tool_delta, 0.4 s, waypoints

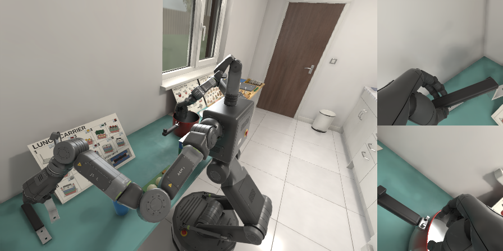R -2 570 1078, 0 100 0, -84 0 55, 32, tips 15 14 124, 15 79 126, 6 43 74, -10 41 66, -22 39 59. L -450 548 386, -21 96 20, 69 0 72, 17, tips 14 -30 124, 25 -62 125, 5 -63 124, -10 -43 56, -22 -42 51. Base. Camera 764, 4 51 86, 100 -9 0

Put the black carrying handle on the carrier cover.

R500499500500500500501t500499500i500500500m500500500r500500500l500500500 L433518440487503541485t505463482i496522490m500517492r500500500l500500500 B500500500
